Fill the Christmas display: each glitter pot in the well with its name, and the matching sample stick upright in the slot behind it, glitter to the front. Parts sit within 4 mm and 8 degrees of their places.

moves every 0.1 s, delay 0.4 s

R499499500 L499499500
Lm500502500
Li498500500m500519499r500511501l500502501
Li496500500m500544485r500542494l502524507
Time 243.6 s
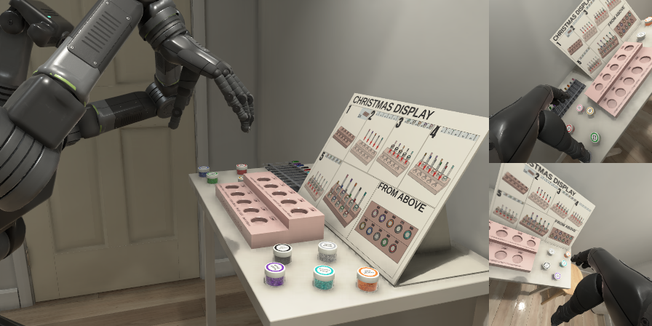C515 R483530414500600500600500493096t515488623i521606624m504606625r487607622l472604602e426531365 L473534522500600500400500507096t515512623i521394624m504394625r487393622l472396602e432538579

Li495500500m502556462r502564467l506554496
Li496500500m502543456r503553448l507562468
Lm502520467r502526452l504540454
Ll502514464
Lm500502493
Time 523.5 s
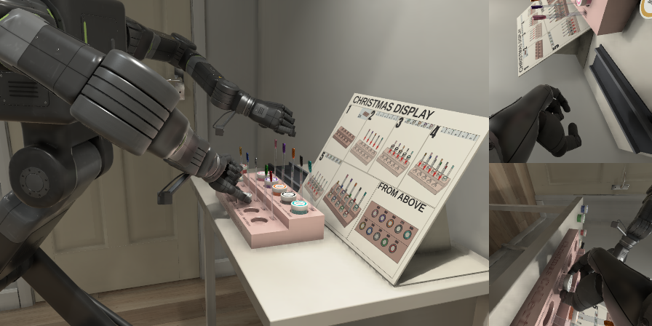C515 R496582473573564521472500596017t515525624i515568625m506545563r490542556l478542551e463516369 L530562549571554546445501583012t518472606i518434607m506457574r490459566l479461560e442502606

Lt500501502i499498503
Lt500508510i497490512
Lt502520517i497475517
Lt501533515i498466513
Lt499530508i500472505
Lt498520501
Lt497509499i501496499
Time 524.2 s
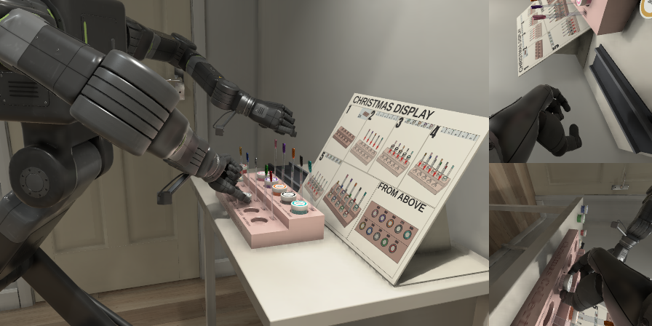C515 R495582473573564522472500596017t515525624i515568625m506545563r490542556l478542551e463517369 L530562549571554546445501583019t518476612i516428616m506457574r490459566l479461560e442502606

Lt498504499
Lt498502499
Ri502487497r500501500 Lt499499500i500501500
Rt501506499i501494499 L499496499500501501500t500493501i500506501
Rt500499500i499500500r500499500 L497492500499502502500t500488501i500511501
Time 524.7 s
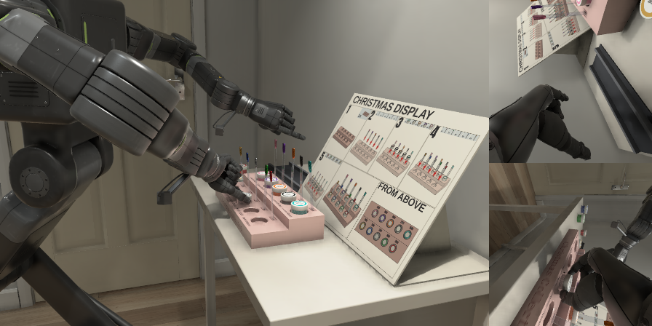C515 R495582473573564522472500596017t515525624i515568625m506545563r490542556l478542551e463517369 L530562549571554546445501583069t517510624i515396624m506456574r490459566l479461560e442502606

Ri500501500r500499500 L491488501499504504500t500485501i500514501
Rt500499500i500502500 L484488502498506506500t500487500i500514500
R499497499t500498500i500502500 L475493503497509508500t500488500i500513500
R497493498t500497500i500503500 L466503505497511510500t500487500i500512500
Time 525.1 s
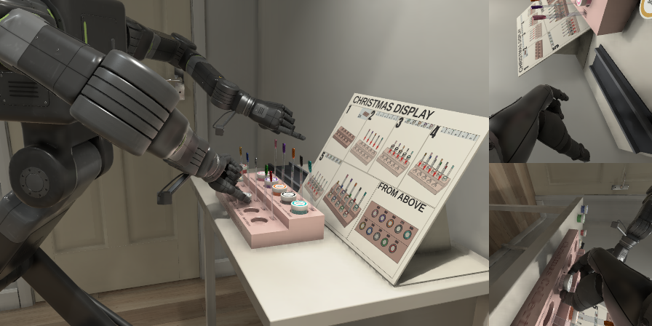C515 R495582473573564522472500596017t515525624i515569625m506545563r490543556l478542551e463517369 L530561549570554546445501584068t515510624i515397625m506456574r490459566l479461560e442501606

R496486493t500495500i500504500m500499505r500498502l500500503 L460512506496512511500t500494500i500504500
R497481486501499499500t500497500i500502500m500500506r500499506l500499503 L458518506496513512500t500491500i500507500m500500498r500500498l500500498
R501478474i500501500m500500506r500500505l501498506 L458522505496513512500t500498500i500503500m501500500r500501500l500499500
R506478463501498498500m500500506r500500504l500499503 L460525505496513512500t500498500l500500501
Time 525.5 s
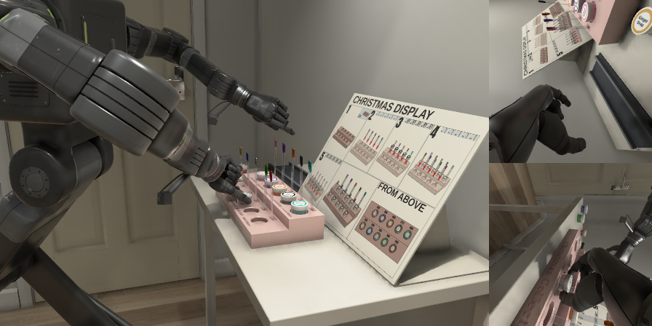C515 R495582473573564522472500596020t515523625i515571626m506545563r490542556l478542551e463516369 L524558550569561538453499588043t515493624i515415625m506456574r490459566l479461560e434496609

R509482462501497498500m500499505l501498503 L469524504497511511500t500499500i500503500m500500501r500500501l500500501
R508488470501497498500m500499504r500500502l501499503 L482518503498508508500t500493499i500508499m500500498r500499498l500500498
R508492477m500500502r500500502l501499503 L490515501498505506500t499500500i500499500m499500500r500499500l500500499
R508493479500499499500r500500502 L492514501498504505500i500497500
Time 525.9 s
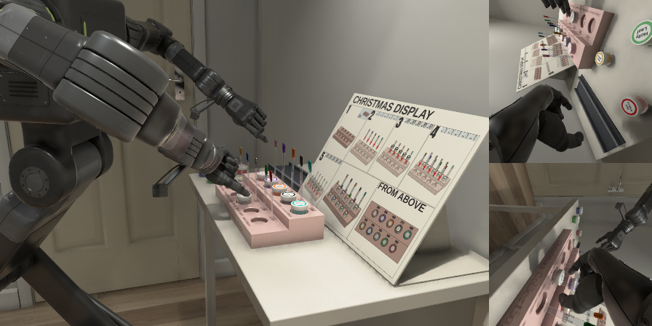C515 R494575468574564523471500596025t515519625i515574626m506544568r490541561l478540554e460510363 L507565552564573522469498595028t515483624i515423625m506456573r490460565l479461559e421489610

R509493478501498499500r500500502 L492513501499504504500t500503500l500500501
R513489468501498498500l500500501 L492514501499505504500m500500501
R518486457501497497500r500500502 L494514500499505504500
R522482452501497497500 L496510499499503503500
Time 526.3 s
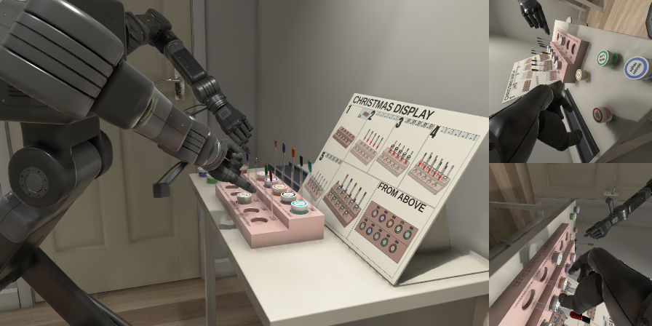C515 R498569455575561526467499595025t515519625i515574626m506543573r490541563l479539558e451502354 L497574553557581512482498598022t515480624i515428625m506457573r490459565l478461558e422483610

R523482452501496497500
R526480453501496497500
R527480455501496497500 L499499499500500501500
R528480456501497497500
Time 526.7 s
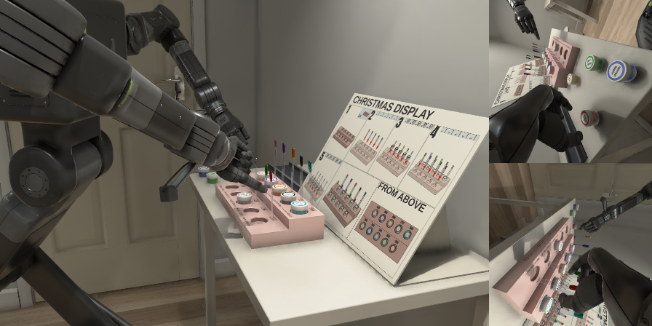C515 R504564440576558530464499593025t515519625i515574626m506544574r490541566l479539559e441495346 L494580554553585506489500599028t515482624i515423625m506457574r490459566l478461559e430480608

R529480456501497497500
R528483460501497497500 L500500500
R527486465501497497500
R520492476501498498500
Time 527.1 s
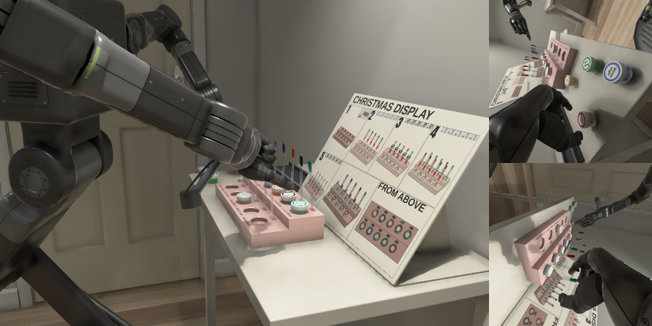C515 R515556421576554535458500591025t515519625i515574626m506544574r490541566l479539560e435490343 L494581553552585506489500599028t515482624i515423625m506457574r490459566l478461559e430480608

R513497485501499499500
R506500493 L500499500
hold
hold
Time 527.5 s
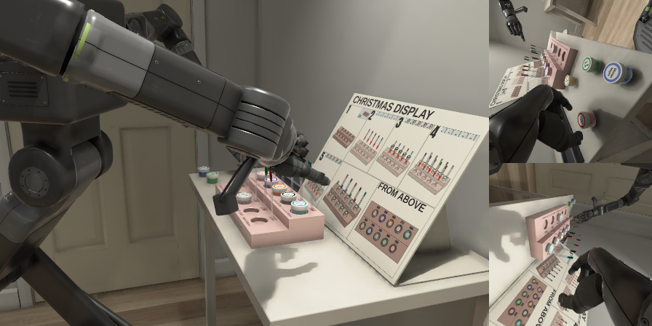C515 R525550407577551539455500589025t515519625i515574626m506544574r490541566l479539560e436489344 L494581553552585506489500599028t515482624i515423625m506457574r490459566l478461559e430480608

hold
hold
hold
L501499500
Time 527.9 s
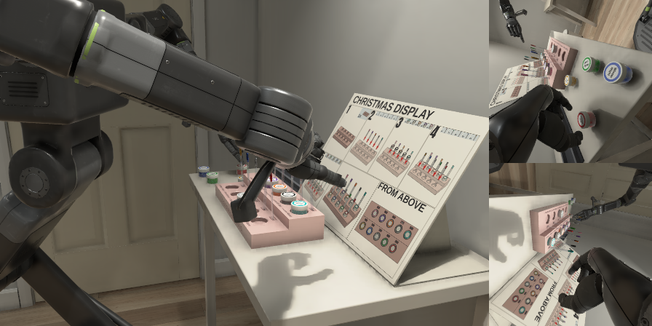C515 R528549403577550540454499589025t515519625i515574626m506544574r490541566l479539560e438490345 L494581553552585506489500599028t515482624i515423625m506457574r490459566l478461559e430480608

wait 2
L500503500
R500500500 L499508500
L499511500
L500511500t500499500i500502500
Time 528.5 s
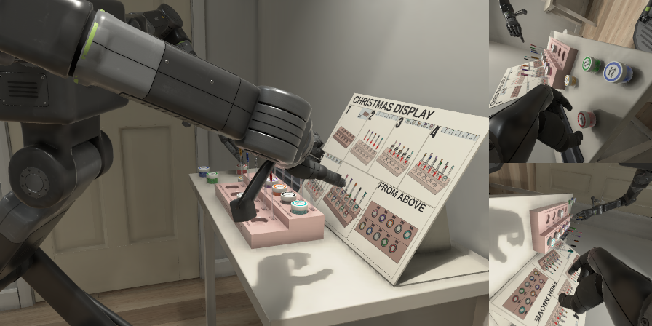C515 R528549403577550540454499589025t515519625i515574626m506544574r490541566l479539560e438490345 L494581554552585506489500599028t515482624i515423625m506457574r490459566l478461559e431480608

L500508500t500496500i500503500m500500499l501500500
L500505499t500499500i500501500m501500500
L500502499t500497500i500503500m500500499
Lt500501500i499500500m500500501
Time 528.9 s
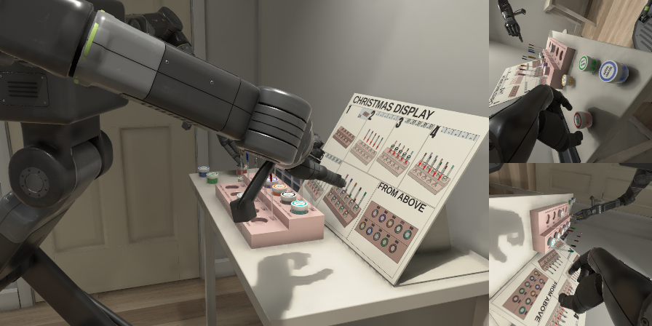C515 R528549403577550540454499589025t515519625i515574626m506544574r490541566l479539560e438490345 L494584554552585506489500599028t515482624i515423625m506457574r490459566l478461559e431484609

hold
Lt500498500i500502500
Lt500496500i500505500
hold
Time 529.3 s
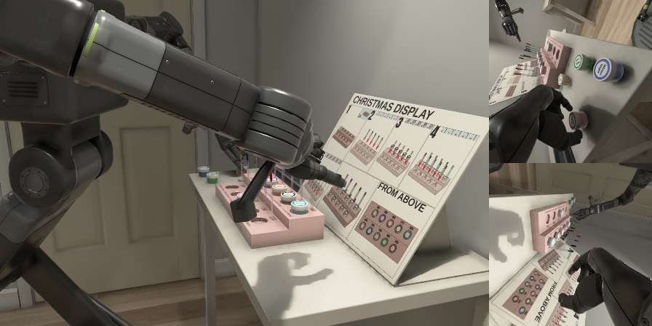C515 R528549403577550540454499589025t515519625i515574626m506544574r490541566l479539560e438490345 L494586554552585506489500599024t515480624i515425625m507457574r490459566l479461559e431486609

Lt500496500i500505500
Lt500496500i500505500
Lt500501500i500501500
Lt500496499i501505499m500500499r500500499
Lt500491498i501510498m500500497r500500497l500500497
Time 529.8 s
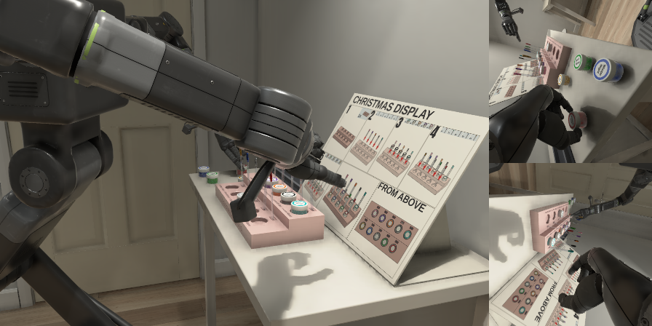C515 R528549403577550540454499589025t515519625i515574626m506544574r490541566l479539560e438490345 L494586553552585506489500599019t515477624i515430625m506457575r490459566l479461559e431486609

Lt501487497i502512497
Li501511497m500500497r500500497
Lt501487497i501512497m500500497r500500497l501499498
Lm500500497l501499498e496503501
Lm500500497r500500497l501499498
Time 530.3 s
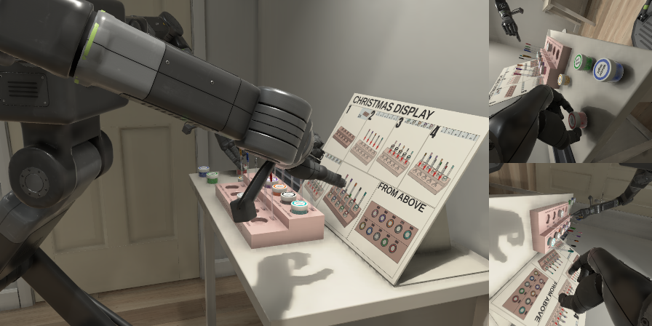C515 R528549403577550540454499589025t515519625i515574626m506544574r490541566l479539560e438490345 L494586553552585506489500599017t515476624i515432625m506457572r490459563l479461557e431486609

Lm500500497r500500497l500500498
Le496503501
Lm500500497r500499497l500500498
hold
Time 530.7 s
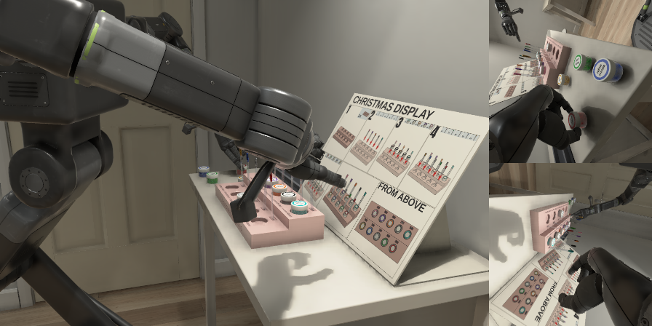C515 R528549403577550540454499589025t515519625i515574626m506544574r490541566l479539560e438490345 L494586553552585506489500599016t515476624i515432625m506457569r490459561l479460555e430486609

Lm500500497l500499498e496504501
hold
Lm500499498r499499499
Le496504501
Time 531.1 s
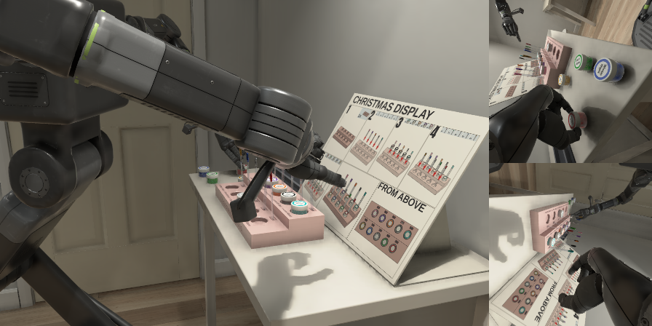C515 R528549403577550540454499589025t515519625i515574626m506544574r490541566l479539560e438490345 L494586553552585506489500599016t515476624i515432625m506457565r490459557l479460552e429487609

hold
L501499500
Le497504501
hold
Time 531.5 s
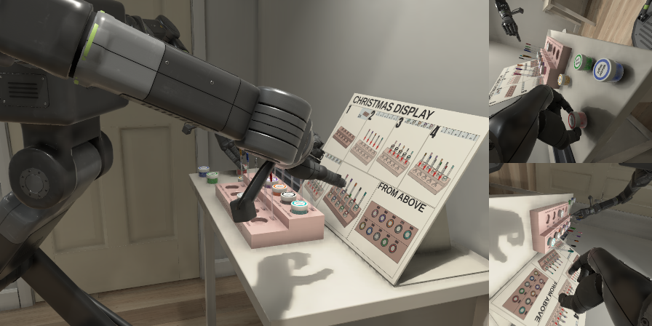C515 R528549403577550540454499589025t515519625i515574626m506544574r490541566l479539560e438490345 L494586554552585506489500599017t515476624i515432625m506456563r490458556l478459551e427489610

hold
L499496500e496500501
L500491499
L503481497
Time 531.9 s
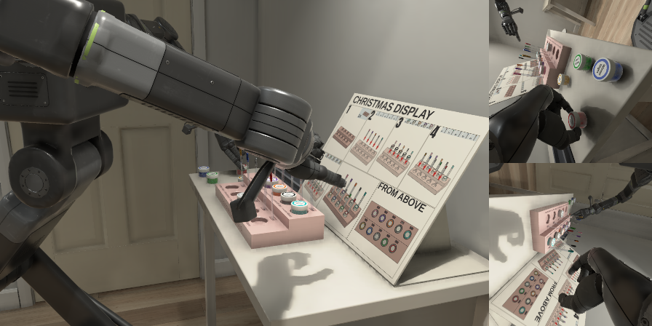C515 R528549403577550540454499589025t515519625i515574626m506544574r490541566l479539560e438490345 L494586554552585506489500599017t515476624i515432625m506456563r490458556l478459551e426490610

L505474494
L510467488
L513466482e508483497
L515466477e510488497
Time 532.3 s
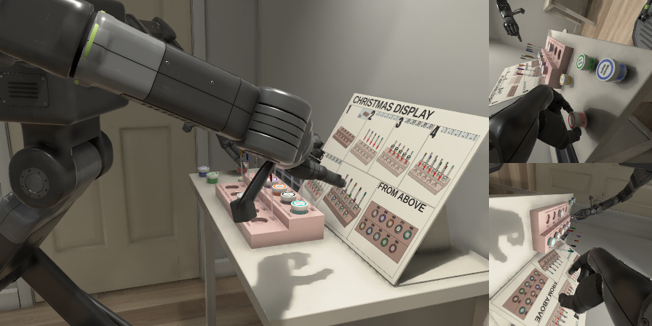C515 R528549403577550540454499589025t515519625i515574626m506544574r490541566l479539560e438490345 L494583553552585506489500599017t515476624i515432625m506456563r490458556l478459551e424488610

L517467474e510497498
L515470471
L516469465
L517466460
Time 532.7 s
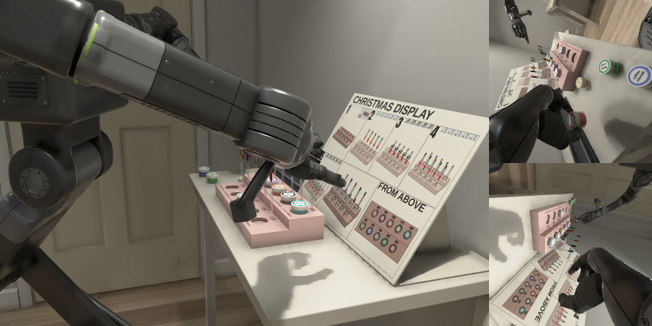C515 R528549403577550540454500589025t515519625i515574626m506544574r490541566l479539560e438490345 L499569547552585506489500599017t515476624i515432625m506456563r490458556l478459551e427480609

L516467457
L514469455
L511472452
L508474450
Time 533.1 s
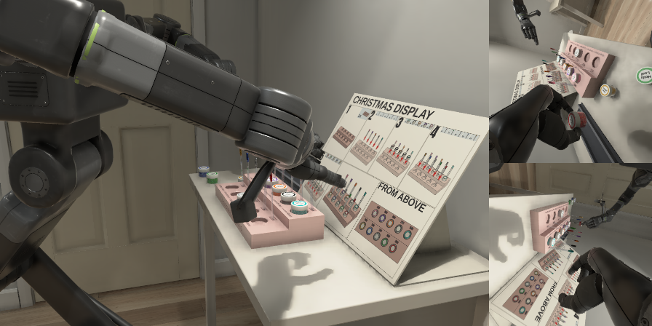C515 R528549403577550540454499589025t515519625i515574626m506544574r490541566l479539560e438490345 L506556532552585506489500599017t515476624i515432625m506456563r490458556l478459551e431493609

L504477447
L500481446
L496486446500500499500
L492491446
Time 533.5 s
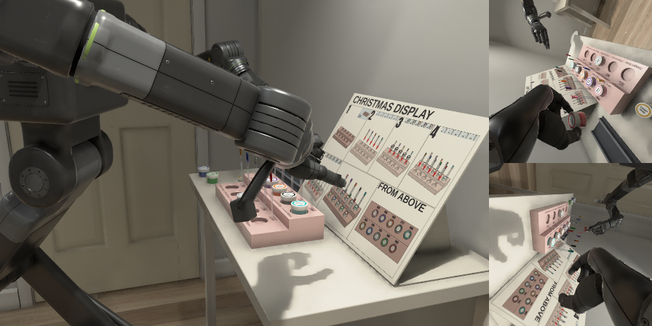C515 R529549403577550540454500589025t515519625i515574626m506544574r490541566l479539560e438490345 L511545513552585505489500599017t515476624i515432625m506456563r490458556l478459551e447523598

L488497445e537514447
L485502446e528518443
L483508447e516525440
L482514449e507525443
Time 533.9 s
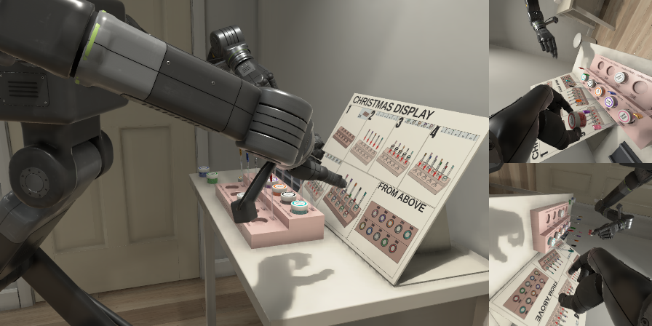C515 R529549403577550540454499589025t515519625i515574626m506544574r490541566l479539560e438490345 L510539490552585506489500599017t515476624i515432625m506456563r490458556l478459551e467534577

L482521452e495529446
L484526456e488528454
L487533461
L493539467
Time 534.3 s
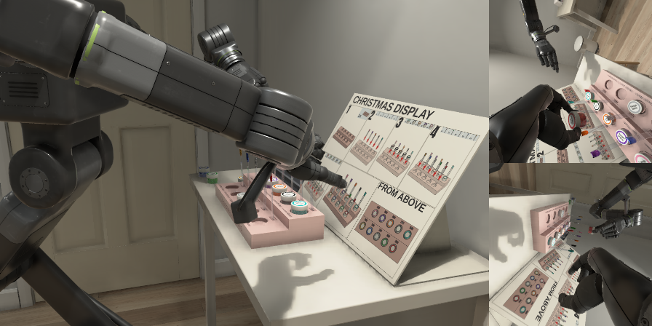C515 R529549403577550540454499589025t515519625i515574626m506544574r490541566l479539560e438490345 L505541470552585506489500599017t515476624i515432625m506456563r490458556l478459551e475540559

L501544476
L507546484
L509543493
L509537499e493504510
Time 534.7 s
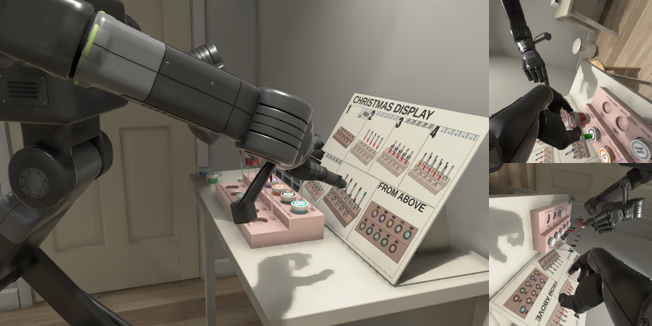C515 R529549403577550540454499589025t515519625i515574626m506544574r490541566l479539560e438490345 L500556451552585506489500599017t515476624i515432625m506456563r490458556l478459551e470553538

L506526502e503496512
L503515502e508492510
L500507501e506494506
Le503497502
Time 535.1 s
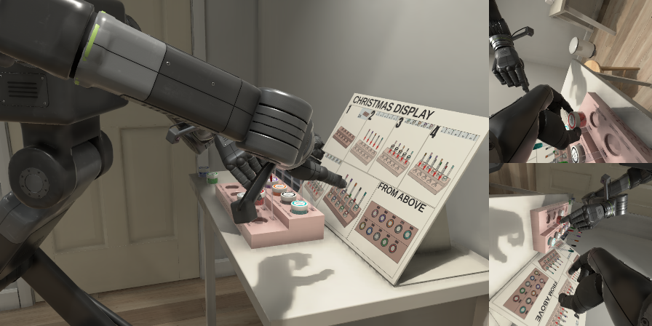C515 R529549403577550540454499589025t515519625i515574626m506544574r490541566l479539560e438490345 L503573446552585506489500599017t515476624i515432625m506456563r490458556l478459551e465558539

hold
hold
hold
hold
